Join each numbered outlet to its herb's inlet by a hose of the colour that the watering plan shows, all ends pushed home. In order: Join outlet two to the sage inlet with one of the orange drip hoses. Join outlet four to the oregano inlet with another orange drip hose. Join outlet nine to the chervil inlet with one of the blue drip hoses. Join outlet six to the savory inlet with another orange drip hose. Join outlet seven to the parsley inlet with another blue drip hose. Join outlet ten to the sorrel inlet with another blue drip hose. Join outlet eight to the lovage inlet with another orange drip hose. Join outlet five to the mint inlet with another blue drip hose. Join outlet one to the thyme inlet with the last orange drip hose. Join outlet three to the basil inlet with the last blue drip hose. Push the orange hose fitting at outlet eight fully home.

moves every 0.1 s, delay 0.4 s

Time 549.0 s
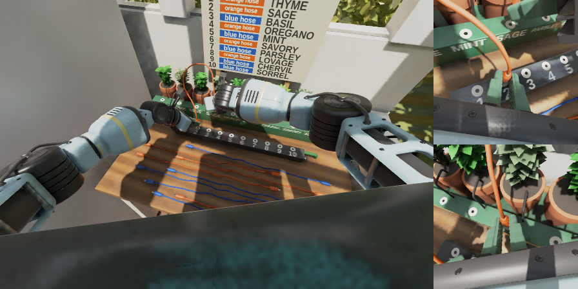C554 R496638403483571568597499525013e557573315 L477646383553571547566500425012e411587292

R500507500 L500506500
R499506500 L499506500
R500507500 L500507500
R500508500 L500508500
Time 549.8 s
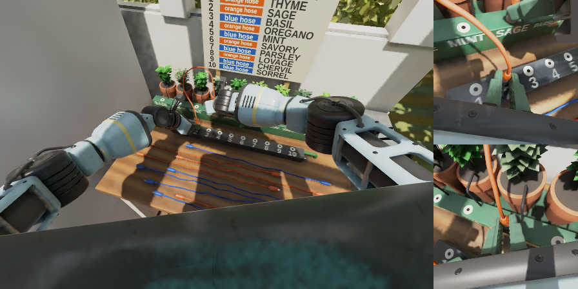C553 R496642404483570569597499525013e555575315 L477649384553570548566500425012e413589292

hold
R500507500 L500506500
R500504500 L500504500
R500502500 L500502500
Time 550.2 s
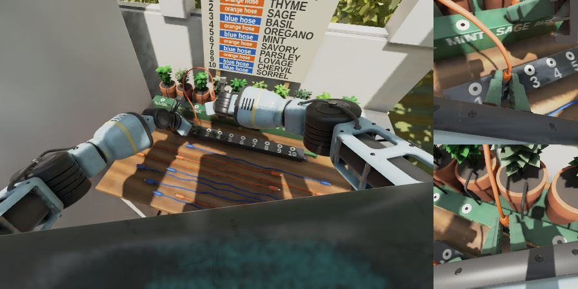C553 R496644404483569570597499525012e554576315 L477651384554569548567500425012e414590292

R499500500 L499500500
L500499500
hold
hold
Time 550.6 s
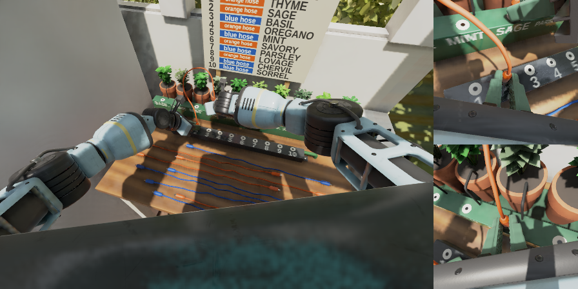C553 R496643403483570570597499525012e555576314 L477650383553570548567500425012e414590292

hold
R500500500500500500514 L500499500500500500514
hold
hold
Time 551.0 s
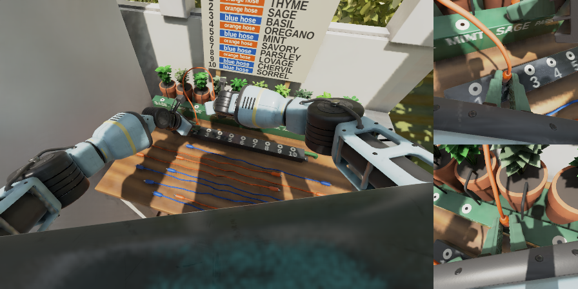C554 R496643403483571569597499525012e555576314 L477650383553571547566500425012e413589291

R500502499
R500501499 L499501499
R503492491 L495495495
R506481481 L488487489
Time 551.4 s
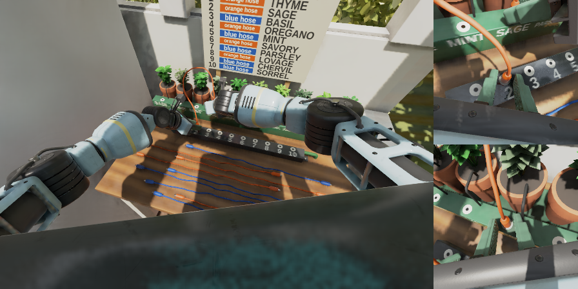C554 R496643403483570569597499525026e555576314 L477650383553570547566500425026e413589292

R509470471e538480504 L480483483499501503500e466487494
R510464464e540477503 L476485479498504507500
R511460460499499499500e540476500 L476487480497506512500
R513459457498499499500e537476498 L479493483495508516500
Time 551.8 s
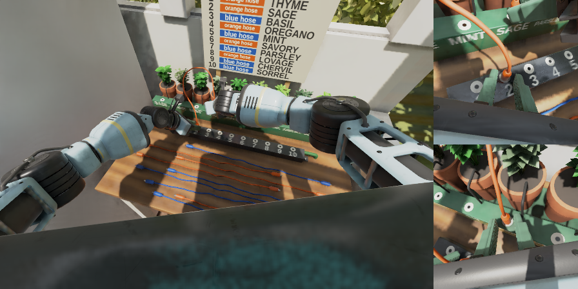C554 R497640400483570569597499525026e557575314 L476648382553571547566500425026e411589291

R514458457494496495500e530469498 L482494487495510519500
R515463458488493489513e519464499 L483497487494510520513
R516473461485490484500 L482498488495510520500
R518486463483488482500 L481498488495510519500
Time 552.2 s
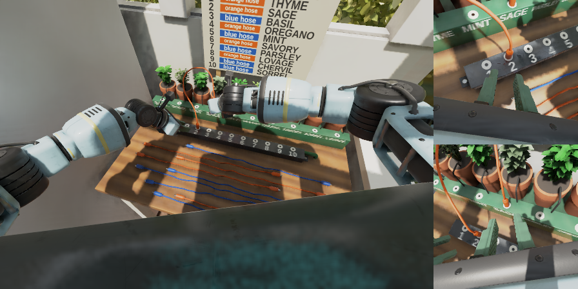C554 R500624385483571568597498526026e575566315 L466641374546578542561507421026e398583289

R521501465482488482500 L480501488494509519500
R523510467482488483500 L481501490495509520500
R524518469482488482500 L481502491495510520500
R524522471482489482500e495497502 L481502491495510519500
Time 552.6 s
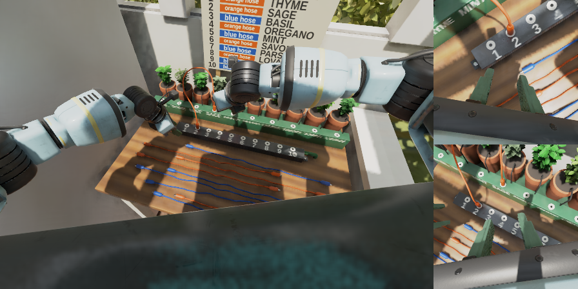C554 R507610367488583554592488538039e584552314 L458640369526591531545517412039e396574292

R524524472482489482500 L480503491495509519500
R523523472482488482500 L480504491495509519500
R523524472482488483500 L480504492495509520500
R524524473483489483500 L480505492495509520500e512493506
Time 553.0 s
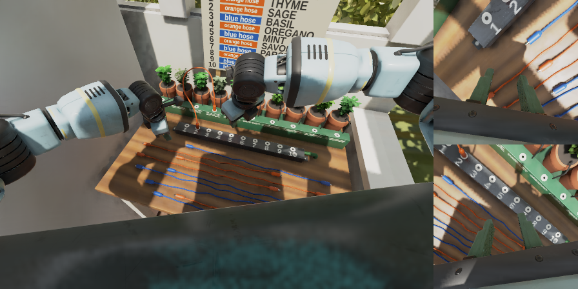C554 R516615353504595529579479558039e586548313 L449640364502597523526521406039e398569295

R524524473483489483500 L481506492495510519500
R523523473483488483500 L480505492495510519500
R522524472483488483500 L480506492495509519500
R522524473483489483500 L480506492495509520500
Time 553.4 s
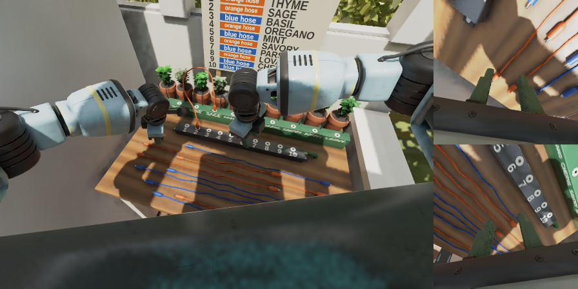C554 R526625341525597506562479576039e583549314 L441642361477596518507520402039e402566297

R524525472484489483500e483517502 L480506492495509520500
R526526470485490484500e486518500 L479506492495510519500
R523523472489492488500 L478506491496508516500
R519519477494495494500 L479506491498505511500
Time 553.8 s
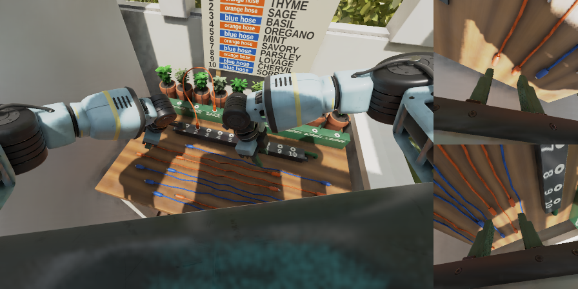C554 R536635329549586488543488589039e577555316 L432645358453587517488512402039e407565299

R513513485497498498500 L484505493499503506500
R506506494499500499500
R500501499
R499500500
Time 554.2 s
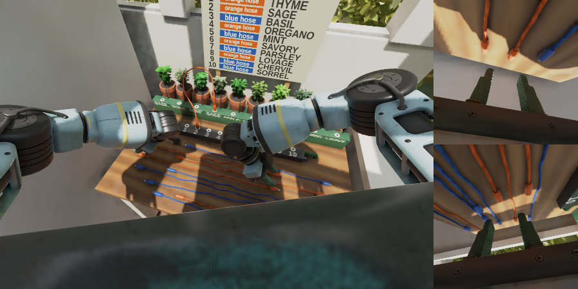C554 R546645317567572481529499596039e572563316 L423647354434573520473502404039e410567299

R499500500500500500484 L500501500500500500484
R500506501 L500506501
R500514503500501500500 L501515503500501500500
R500519503 L501520503
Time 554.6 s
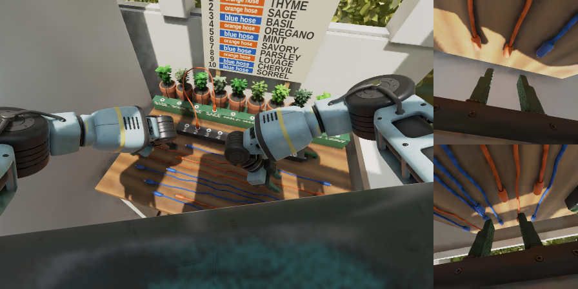C554 R548648314568571480528500596039e573565315 L420648353432570521471500404039e408567299

R500520502 L501520502
R500517501 L500517501
R499514500 L500514500e507506500
R499510500 L500509500
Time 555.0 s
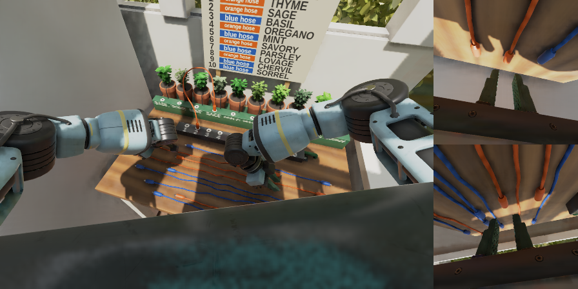C554 R548652315568570479529500596023e572567315 L420652354432571521471500404023e409569299

R500507500 L500506500
L500504500
hold
R501503500
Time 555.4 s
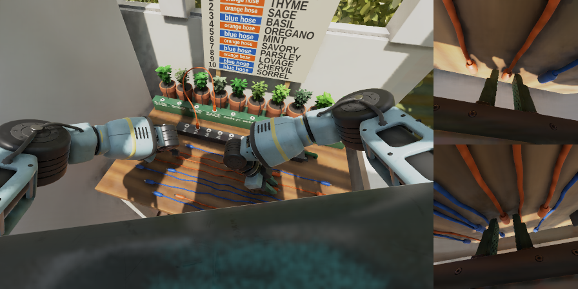C554 R548658315568570480529500596023e570572314 L420659354432570521470500404023e413574298

R501503500500500501477 L500504500499500499476
hold
hold
hold
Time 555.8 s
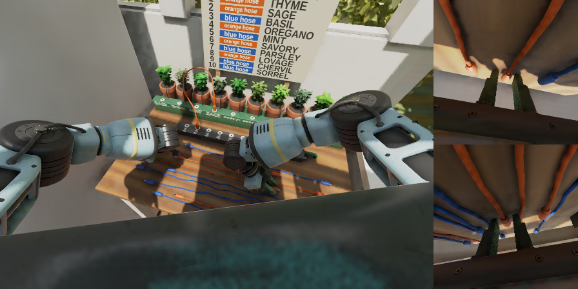C553 R548659316568570480529500596023e569573314 L420659355432570521471500404024e414575299

hold
hold
R501489507 L503490503
R500474514e504480505 L507475509
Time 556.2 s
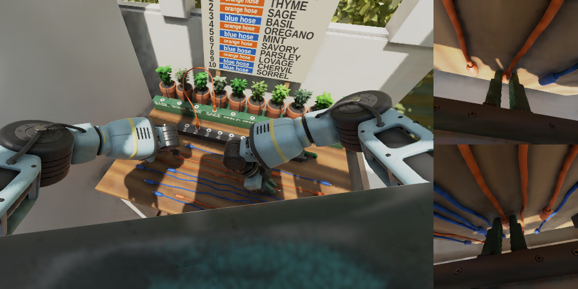C553 R548659315568571479529500596013e569573314 L420659355432570521471500404012e414575299

R498456519e505469506 L511455516
R497448521501501500500e507466504 L515448515500500499500
R496447523504504505500e514464502 L520447515501497494500
R494450523508507510500 L525450514502493488500
R492457520511510514500 L529458510502490483500
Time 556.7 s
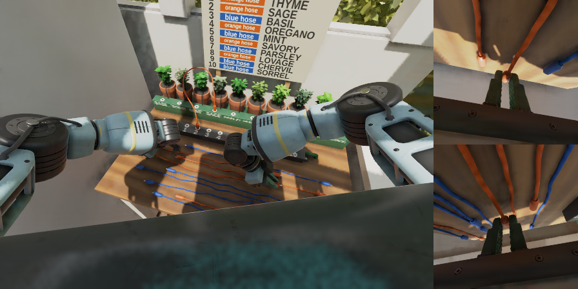C554 R548651318567571480529500596013e571569315 L422652357432571521470500404012e413572299

R491464518512512517500 L530466506502488479500
R490469517511513519500 L532472503500487478500
R488470518510514519500 L535475502499486478500
R487471519509515519500 L538478501498486479500
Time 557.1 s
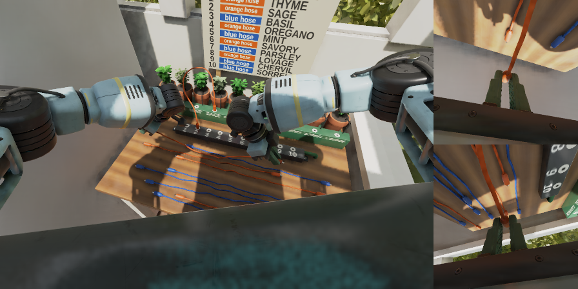C554 R545629329558579482536495593013e577553316 L432630363440578518477505403012e414559302

R486472520509515519500e520488490 L538478500498485479500e508493502
R486474523509516518500 L539478499498484480500e508493502
R487476525509517517500 L539478500498483480500e507496502
R490483529509517517500 L538482500499483480500e505500501
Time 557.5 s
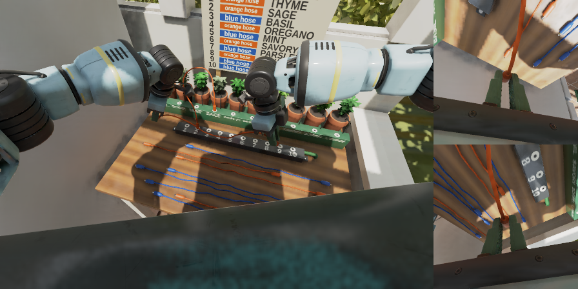C554 R541615336531594488556492582013e590545312 L446617364466594508500508400012e414554302

R492488533511517516500 L539482502501483481500e502501500
R495495535513517515500 L540488504503483481500e500504500
R498504534514517514500 L539499506504483481500
R501506534515517513500 L537505511506483481500
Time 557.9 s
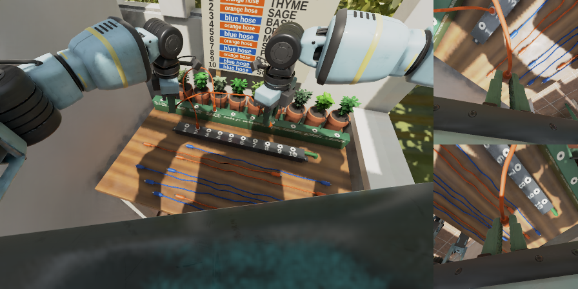C554 R535604346503600497576499565013e597541308 L463608364495600499526501403012e418552303

R502509534515516512500 L535514513507483481500
R502515538515516512500 L533526515507483482500
R503521542516515511500e502516498 L530535517508485483500
R504533543517510506500e495520502 L527546517512490486500
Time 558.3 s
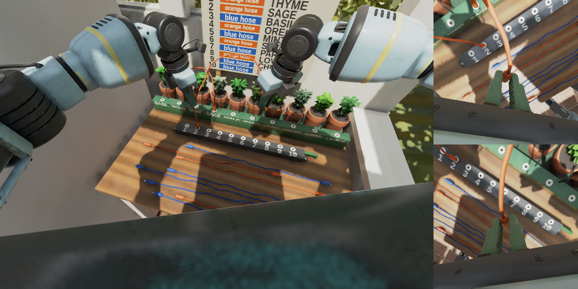C554 R534603362484597519589507544013e603544305 L480604366522597506549494413012e418554303

R503543540519504501500e489526505 L523554514516495489500
R502551529519502497500e489532505 L516558509518498492500
R501549518518500495500e490534502 L509552506518500495500
R500543509513500496500e491531500 L505544503513500497500
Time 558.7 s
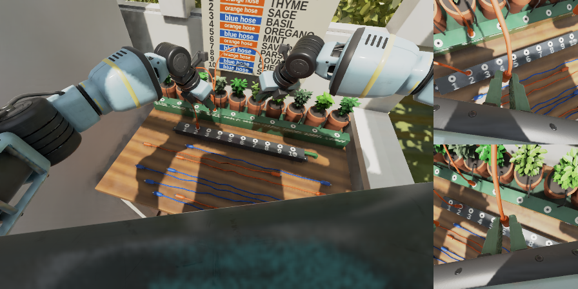C554 R535610379476586545596513525013e605550304 L494615372544587523565487425012e418565302

R499531505507500498500 L503531502508500499500
R500519502 L501519500
hold
R500501499
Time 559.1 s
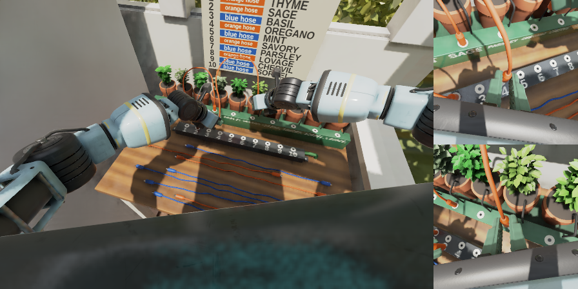C554 R537630390481573565597502525012e601562305 L501638375552573544567497426012e420581297

L500501499
hold
hold
hold
